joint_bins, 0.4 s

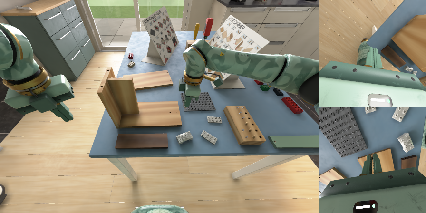R joints 100 28 -91 93 -128 107 -55, 537 -119 92, 1 -2 -100, -100 8 -1, 6. L joints 123 68 -100 129 138 -112 128, 401 281 182, 0 -1 -100, 51 -86 1, 0. Torso joints 232. Base. Head 0 50. Camera 190 0 481, 64 0 -77, 0 -100 0

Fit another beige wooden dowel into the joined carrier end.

117 96 126 102 124 119 143 0 128 128 128 129 128 128 129 12 128 128 128 128 128 128
